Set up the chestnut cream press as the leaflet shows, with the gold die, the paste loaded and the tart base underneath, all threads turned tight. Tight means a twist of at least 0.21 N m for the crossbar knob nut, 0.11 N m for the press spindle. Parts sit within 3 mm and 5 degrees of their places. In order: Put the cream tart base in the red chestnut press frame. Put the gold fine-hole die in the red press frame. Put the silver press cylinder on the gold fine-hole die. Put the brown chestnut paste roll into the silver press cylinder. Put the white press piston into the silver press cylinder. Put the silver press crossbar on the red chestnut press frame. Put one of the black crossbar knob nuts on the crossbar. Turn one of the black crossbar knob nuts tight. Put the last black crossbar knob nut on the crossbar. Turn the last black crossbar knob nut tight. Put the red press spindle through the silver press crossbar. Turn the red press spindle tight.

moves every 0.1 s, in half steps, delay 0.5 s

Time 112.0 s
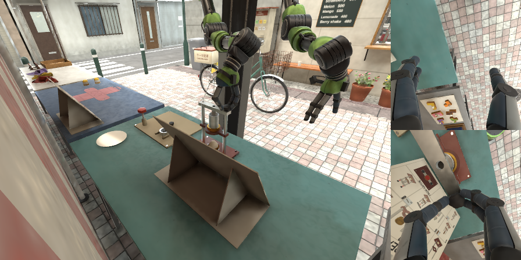C531 R530574419500600500592500539020t500480643i512516646m488519647e527515511 L621580408500600500591500542126t500575645i512426647m488426647e614510485

R497468505t500495502i500511500m500506500
R491458518500496500500t500497501i500505500
R480458534500492500500i500501500
R458468564500490500500
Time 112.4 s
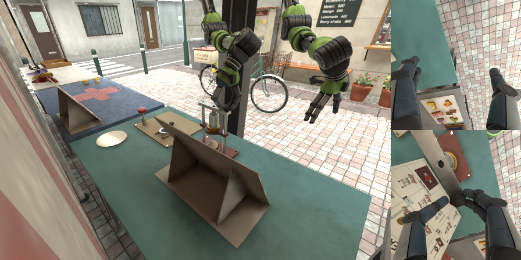C531 R529573418500600500593500538028t500477643i512521646m488523647e527514510 L621580407500600500591500542126t500575645i512426647m488426647e614510485

R437478590500490500500
R420492610500490500500i500499500
R410504618500490500500
R405518621500490500500
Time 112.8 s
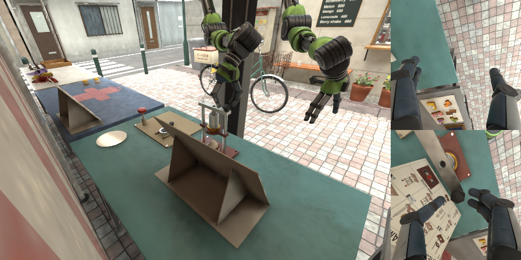C531 R529569419500600499592501538043t500470645i512531646m488530647e527515511 L621580407500600500591500542126t500575645i512426647m488426647e614510485

R402528620500490500500
R403538616501492502500
R403546614501492502500
R403554609501492502500
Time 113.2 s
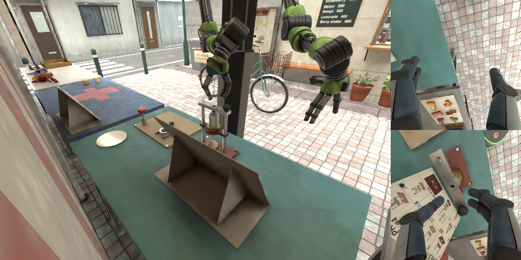C531 R520566432500600499590501543044t500469645i512530646m488530647e522525523 L621580407500600500591500542126t500575645i512426647m488426647e614511485

R404560605
R405566601500494500500
R404572599500494500500
R405580594500494500500
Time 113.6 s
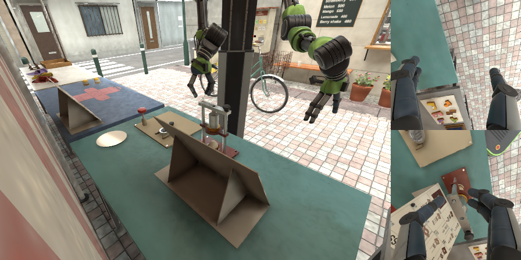C531 R505570450500600499588501548043t500469645i512530646m488530647e515535541 L620580407500600500591500542126t500575645i512426647m488426647e614510485

R407586589500494500500
R410592584500494500500
R413598581501492502500
R417604575501492502500
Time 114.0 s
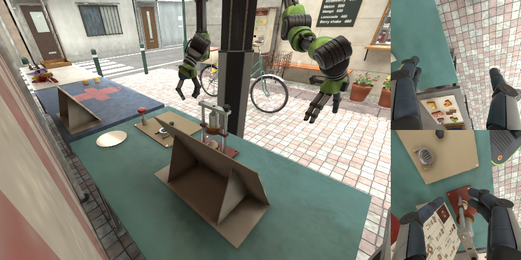C531 R490580467500600499586501551043t500469645i512530646m488530647e511540559 L620580408500600500591500542126t500575645i512426647m488426647e614510485

R426608568501492502500
R438604554
R452596541501494502500
R470578524
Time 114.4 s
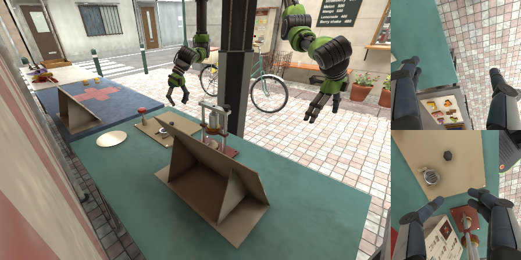C531 R475594480501600499584500554043t500469645i512530646m488530647e512541573 L620580408500600500591500542126t500575645i512426647m488426647e614510485

R483558514498496501500
R494534508
hold
hold
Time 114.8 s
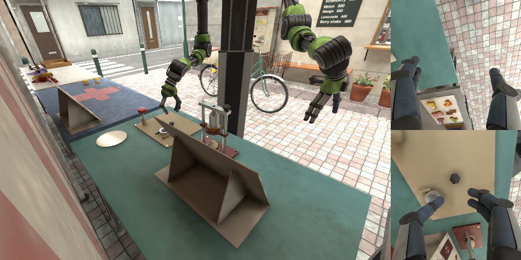C531 R463610490500600500582500558043t500469645i512530646m488530647e514541578 L620580408500600500591500542126t500575645i512426647m488426647e614510485

hold
hold
hold
hold
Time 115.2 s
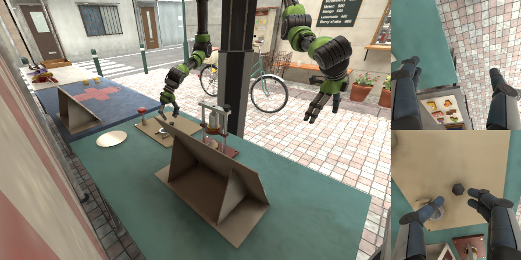C531 R460619492500600499581500559043t500469645i512530646m488530647e514541577 L620580407500600500591500542126t500575645i512426647m488426647e614510485

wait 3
R503512503
R504526505503500501500
R504538505
R503542503
R503542503
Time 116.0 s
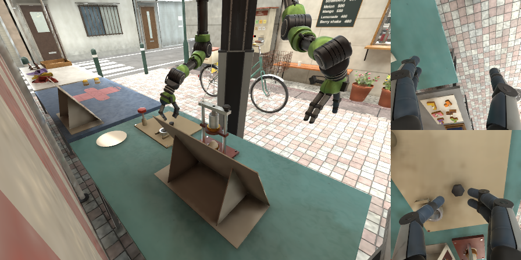C531 R460620492500600499581500559043t500469645i512530646m488530647e514541577 L620580407500600500591500542126t500575645i512426647m488426647e614510485

R501536502
R501524502
R501512502
hold
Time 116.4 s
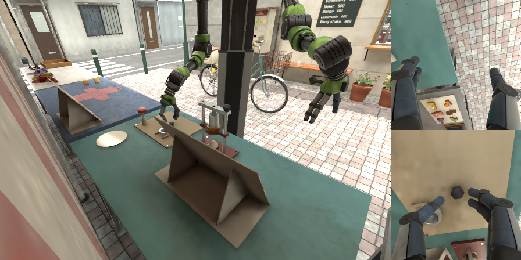C531 R461624493500600500581500559043t500469645i512530646m488530647e513541577 L620580408500600500591500542126t500575645i512426647m488426647e614510485

hold
hold
Rt500503500i500496500m500495499
Rt500504500i500495500m500494499
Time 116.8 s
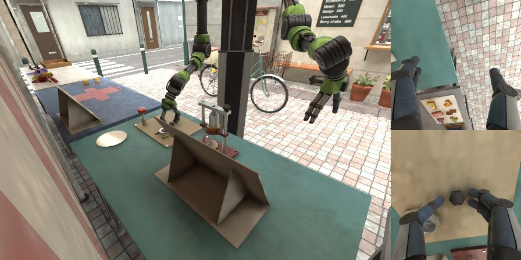C531 R461629493500600501580500559043t500469645i512530646m488530647e512541575 L620580407500600500591500542126t500575645i512426647m488426647e614510485

Ri500495500
Rt500504500i500495500m500495500
Rt500504500i500495500m500496500
Rt500504500i500495500m500496500
Rt500504500i500495500m500496500
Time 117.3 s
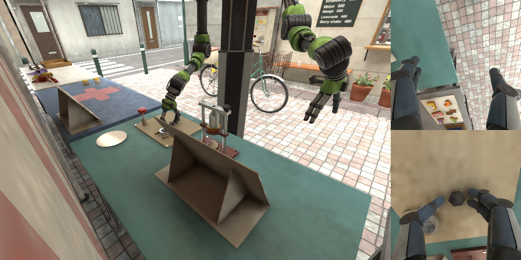C531 R461630493500600500581500559041t500470645i512529646m488528647e512541575 L620580408500600500591500542126t500575645i512426647m488426647e614510485

Rt500504500i500495500m500496500
Rt500504500i500495500m500496500
Rt500499500i500499500m500499500
Rt500504499i500497499m500497499
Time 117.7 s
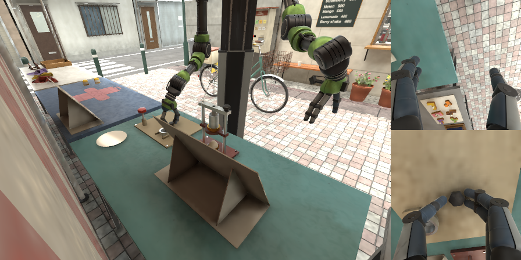C531 R461630493500600500581500559030t500475645i512523646m488522646e512541575 L620580407500600500591500542126t500575645i512426647m488426647e614510485

Rt500508497i500494498m500494498
R501498502t500511496i500492497m500493497
R500484500500498500500
R502466499500496500500i500491497m500492498
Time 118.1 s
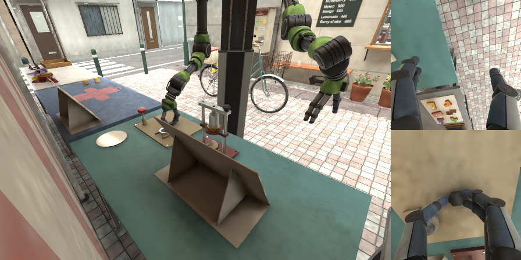C531 R461630493500600500581500559024t500478645i512519647m488519647e512541575 L620580407500600500591500542126t500575645i512426647m488426647e614510485

R510438491500488500500
R520414479499480498500
R538396460499476498500
R552388447501472497500
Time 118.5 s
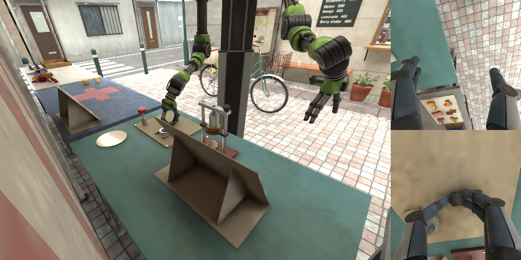C531 R461630493500600500581500559022t500479644i512519647m488519646e512541575 L620580407500600500591500542126t500575645i512426647m488426647e614510485

R561386436502472499500
R567386428502474499500
R572390424501476497500
R573394421501476497500
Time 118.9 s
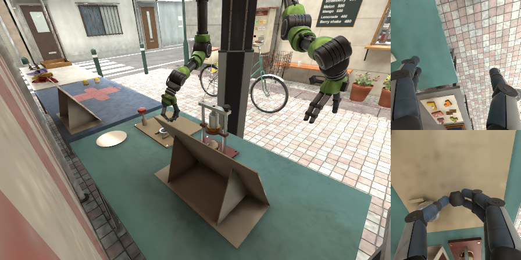C531 R463620491500600500576500565022t500480644i512519646m488518646e513541577 L620580407500600500591500542126t500575645i512426647m488426647e614510485

R577396420501476497500
R578400418501478497500
R580404417501478497500
R581406414501478497500
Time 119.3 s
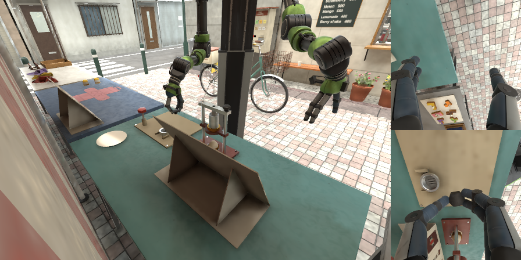C531 R472603481500600501566499575022t500480644i512519646m488518646e513541576 L620580407500600500591500542126t500575645i512426647m488426647e614510485

R585410411502476499500
R585416411502474499500
R581428414502474499500
R575440421501474497500
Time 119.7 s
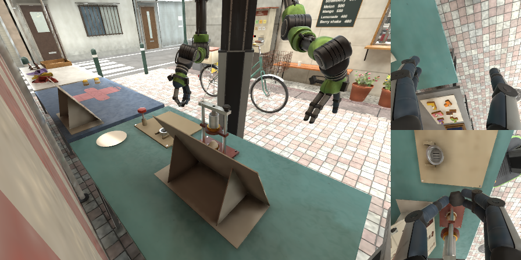C531 R484587468500600502556498583022t500480644i512519646m488518646e511541567 L620580407500600500591500542126t500575645i512426647m488426647e614510485

R563460435499472498500
R549478450499474498500
R531498471499480498500
R515510487499488498500
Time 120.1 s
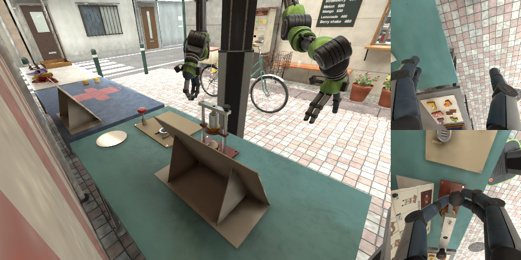C531 R497573453500600503545497589022t500480644i512519646m488518646e511539553 L620580407500600500591500542126t500575645i512426647m488426647e614510485

R505512496
hold
hold
hold
